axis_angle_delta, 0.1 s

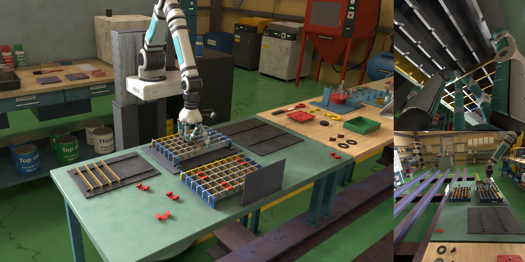R 495 -66 54, -1 -2 -100, 1 -100 2, 2, tips 0 -8 147, 95 -31 142, 6 8 147, -7 8 148, -96 -31 142. Base. Camera 1586 -851 703, -73 55 -41, 59 81 3

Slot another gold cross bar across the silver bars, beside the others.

position: 0.0 0.0 0.0; gripper: 0.0; thumb: 0.0 0.1 0.0; index: 0.0 0.0 0.0; middle: 0.0 0.0 0.1; ring: 0.0 0.0 0.1; little: 0.0 0.0 0.0
base: 0.0 0.0 0.0
